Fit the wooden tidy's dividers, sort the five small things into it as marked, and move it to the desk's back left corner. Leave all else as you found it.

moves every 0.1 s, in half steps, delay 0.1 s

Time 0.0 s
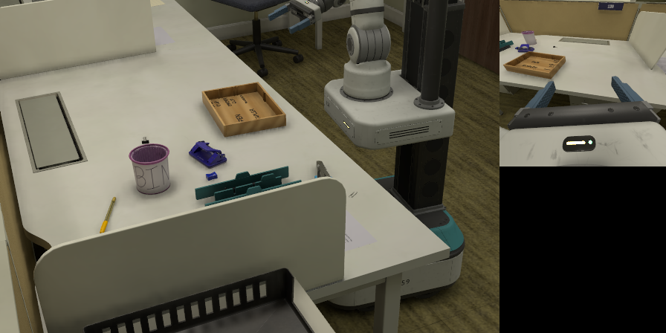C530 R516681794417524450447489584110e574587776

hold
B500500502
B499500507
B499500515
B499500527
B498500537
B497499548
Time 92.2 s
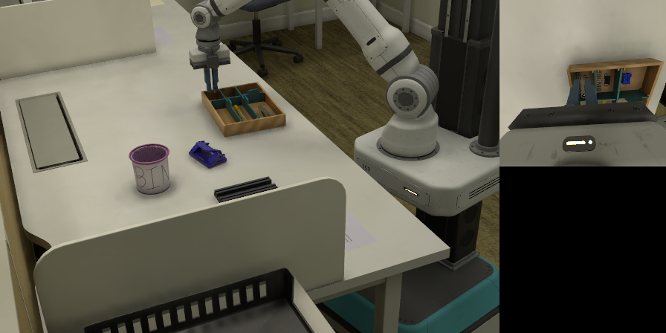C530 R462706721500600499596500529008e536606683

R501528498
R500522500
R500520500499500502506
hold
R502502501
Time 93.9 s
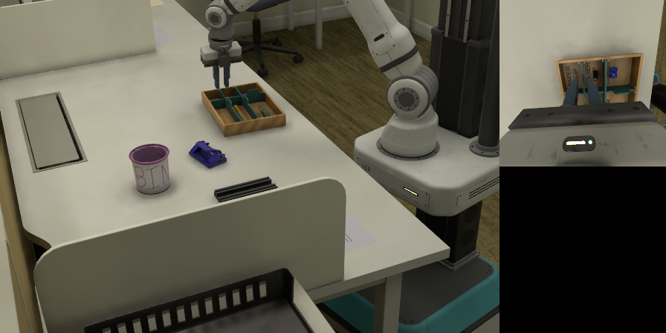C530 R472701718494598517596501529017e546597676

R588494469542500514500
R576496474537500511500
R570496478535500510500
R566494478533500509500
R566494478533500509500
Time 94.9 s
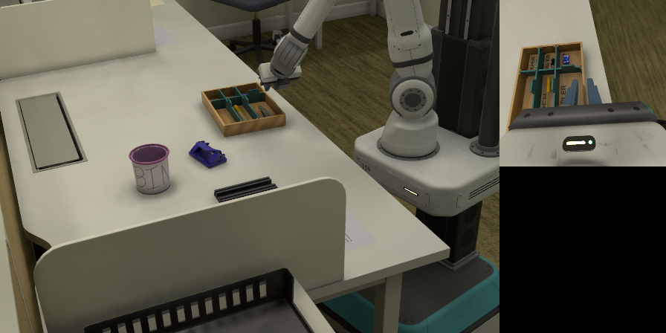C530 R506698706478570568595501530017e575583656

hold
R497512512498502499500
R493526523
R492534527499502497500
R495534520
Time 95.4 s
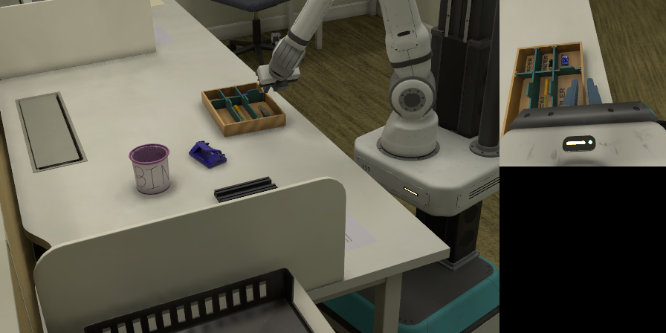C530 R505702710479571567596500529017e571584658

R498534510
R498534504
R500532500
R500530500
R500518500
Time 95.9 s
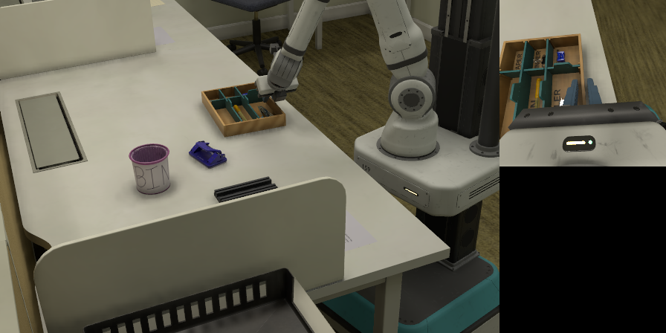C530 R504710711480571568596500529017e562587661

R500508500
hold
R500500500500500500483
hold
hold
hold
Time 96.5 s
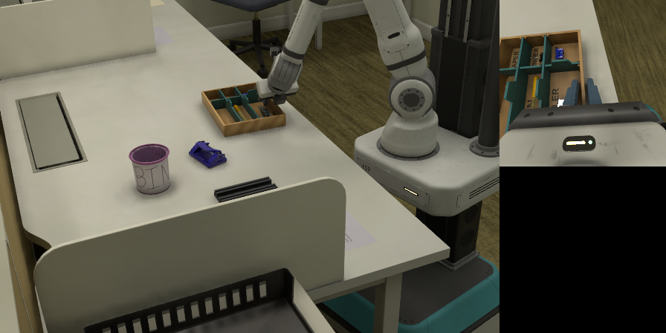C530 R504712711480571568596500529017e559588661

hold
hold
hold
hold
R500484500
R500468500
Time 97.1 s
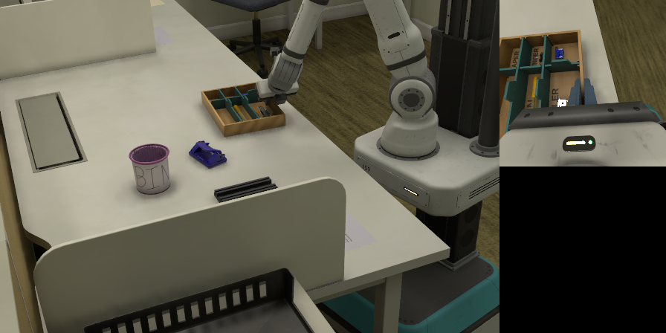C530 R504712711479571567596500529006e559588661

R500456496
R498454490
R493454477500496504500
R489456464500490504500
R482454445499482502500
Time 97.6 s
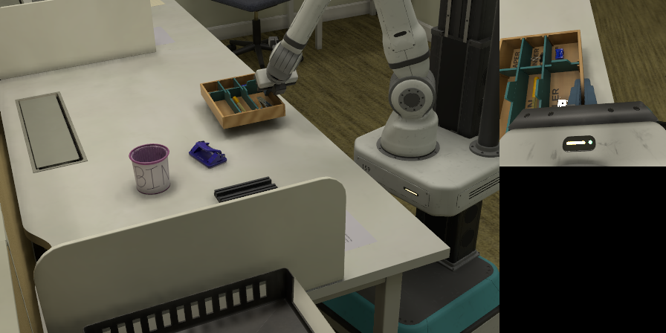C530 R504703709480571567595499530006e568585658

R478452430499480502500
R473448416498478504500
R471444407498476504500
R468444400499474502500
R465448397499472502500
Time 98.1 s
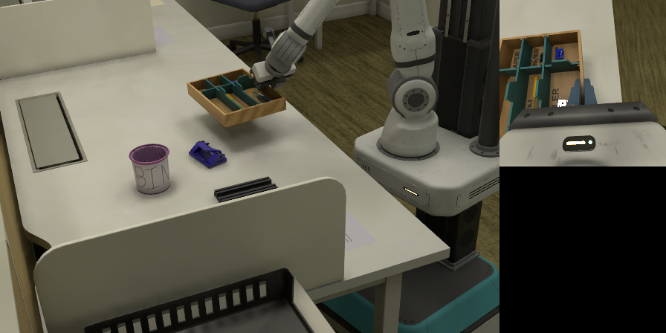C530 R498691691468571563588499547006e582582653

R461458395498472504500
R458464393498472504500
R455472390498472504500
R451478388499472502500
R451486390499472502500
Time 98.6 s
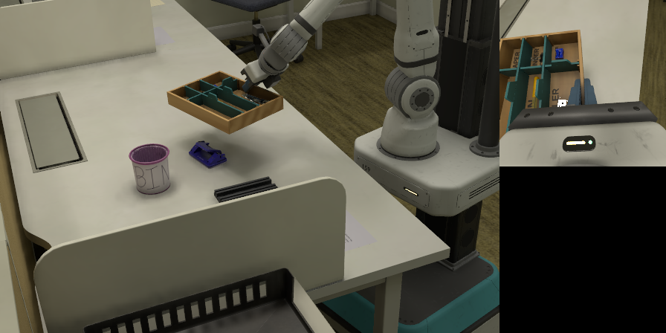C530 R488681664454571553574499567006e587582651

R449492389496472503500
R449496389496472503500
R447498388496474503500
R446498390499474502500
R443498391499472502500
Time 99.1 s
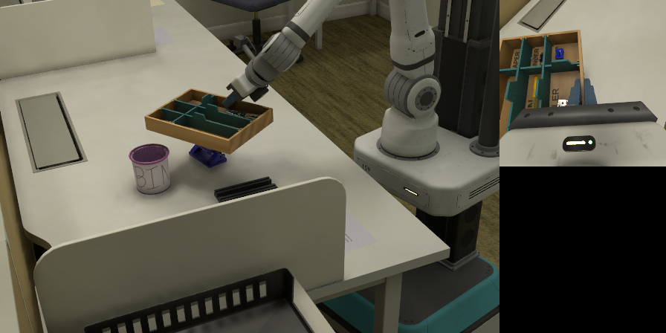C530 R476679636442571540556499583006e578583644

R443498391496472503500
R443498391496472503500
R443498391496472503500
R443498391497472501500
R443500391497472501500
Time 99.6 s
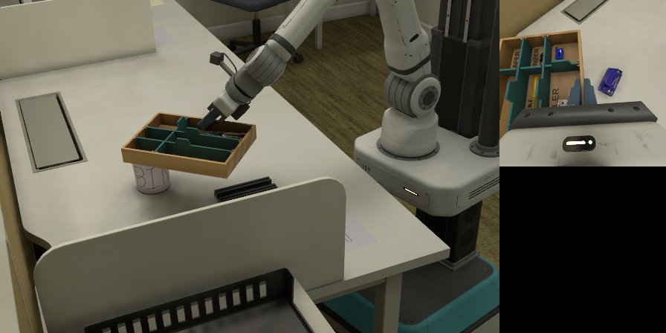C530 R461679608434571525534499594006e567587635

R442504390496472503500
R443508393496472503500
R443512393497472501500
R444518394497472501500
R443524395496472503500
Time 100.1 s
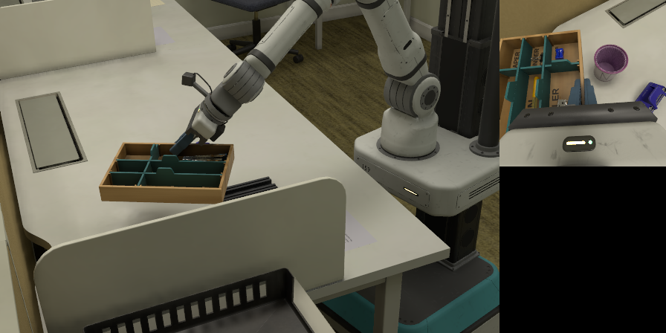C530 R447681581430571509511499599006e555595623

R443530397495472502500
R444536400496472500500
R445542401497472501500
R446544403497472501500
R449544407497474501500
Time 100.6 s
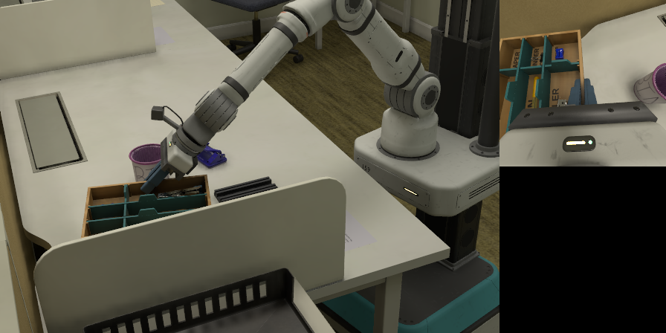C530 R433690555430571491486499599006e541608611

R450542414496476500500
R457538424496478500500
R464532436496482500500
R477530460497488501500
R488528479497494501500
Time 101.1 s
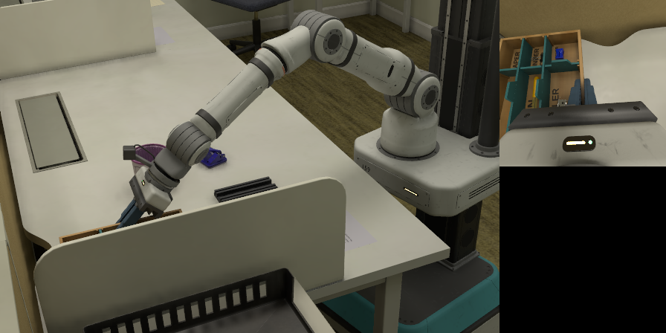C530 R422700534434571477467499594006e530626601

R496516494
R499504497
R500496500496500500500
hold
hold
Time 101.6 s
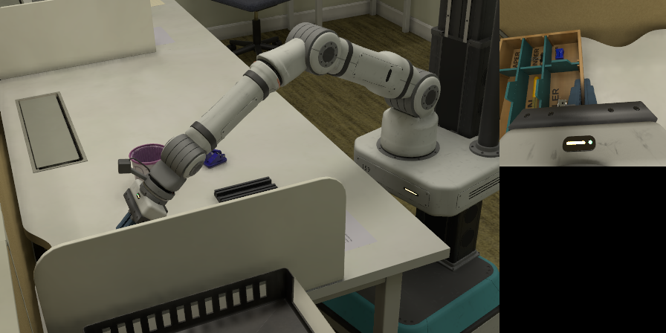C530 R420705531434571475464499593006e528630599

R502496501496500498500
hold
R499502493
R494512475
R489522464
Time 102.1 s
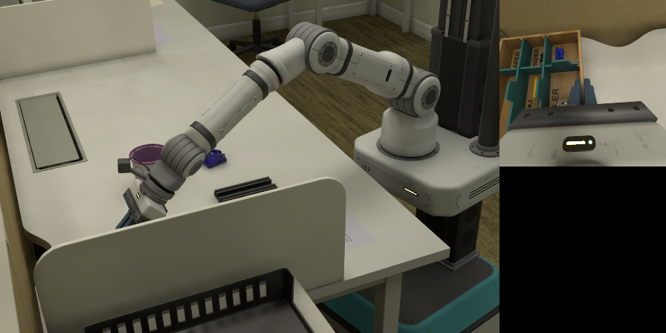C530 R420705531434571474464500593006e527631599

R488526461
R491522473
R497520488
R501516498499498502512
hold
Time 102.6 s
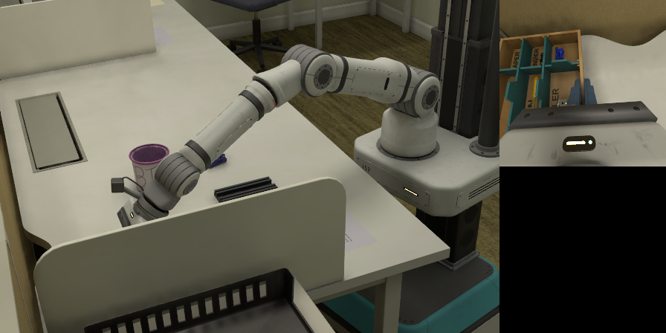C530 R417711523434571475464500593006e525641594

R503504499500500500500
hold
hold
hold
R499498502
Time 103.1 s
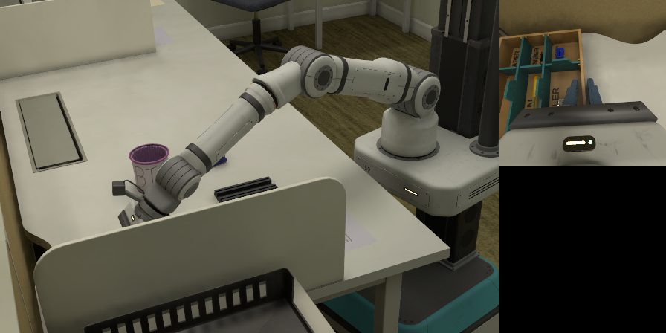C530 R417713523434571474464500593018e524641594

hold
hold
hold
R507478503
R515454505
R524434509
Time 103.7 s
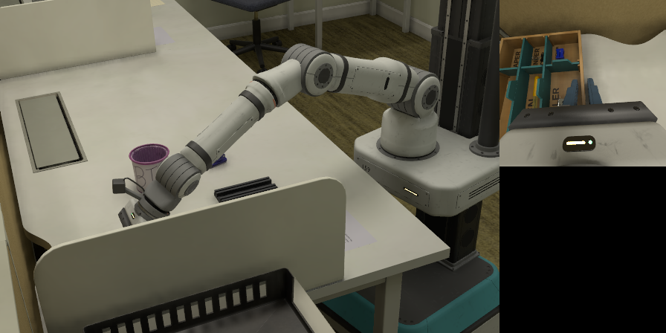C530 R418710523434571474464500593018e525640594

R531432515500500500540
R542434529500500500540
R557436543500500500539
R572440554
R581444563
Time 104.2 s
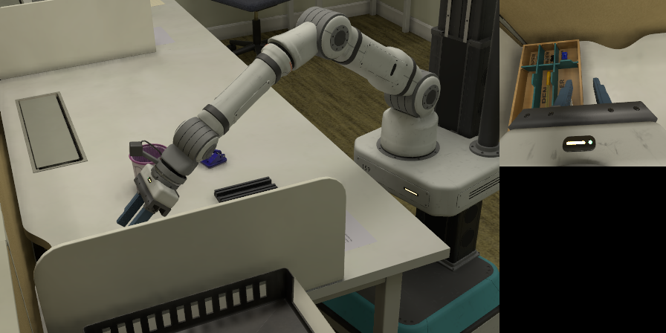C530 R429693531434570474464500593044e533622600

R582448566
R579452562
R564462551501500498500
R548472538
R525486521
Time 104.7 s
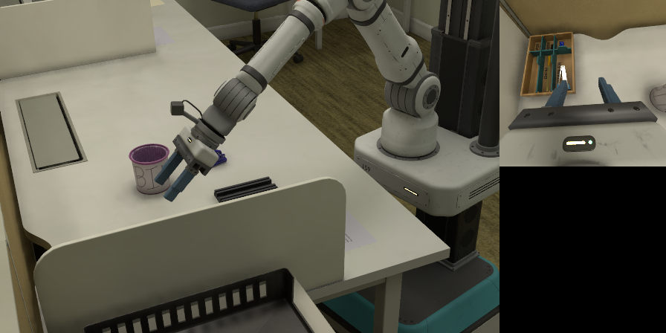C530 R447681545434570474464501593060e550601614

hold
R500500500
hold
hold
hold
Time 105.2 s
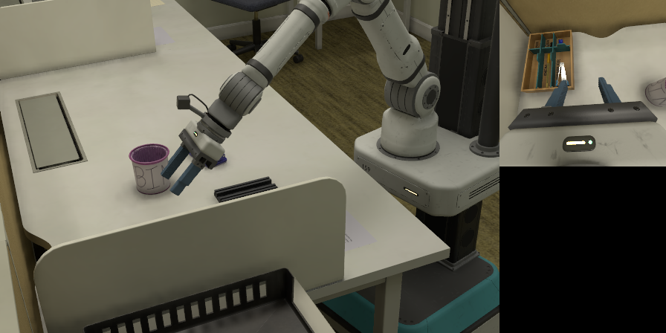C530 R449680547434571474464500593060e553598616

hold
hold
hold
hold
hold
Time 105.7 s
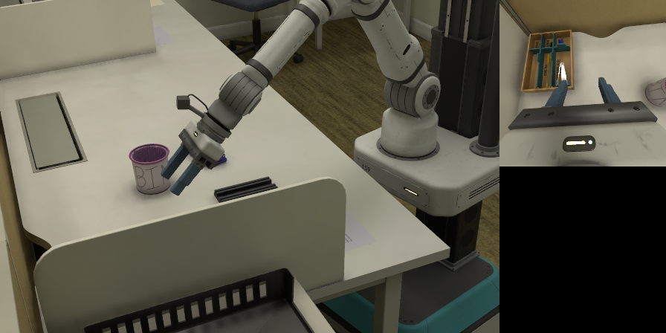C530 R449680547434571474464500593060e553598616

done
